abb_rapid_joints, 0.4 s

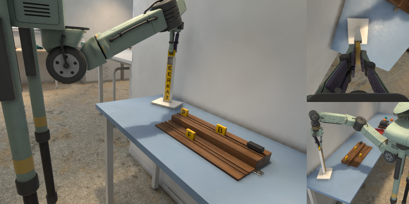R joints 5 117 -84 63 -68 107 -64, 727 301 1075, 0 0 -100, -79 -61 0, 9. Torso joints 618. Base. Camera 248 -659 1127, 36 88 -32, 93 -36 6
MoveAbsJ [4.6,117.2,-83.9,63.4,-67.5,106.7,-64.1], vmax, fine, tool0;
g_MoveTo 9.2;
Set_torso [617.9];
Set_base [0.0,0.0,0.0];

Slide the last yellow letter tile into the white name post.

MoveAbsJ [5.7,115.7,-84.3,66.5,-68.0,104.7,-63.0], vmax, fine, tool0;
g_MoveTo 32.4;
Set_base [0.0,-0.1,0.0];
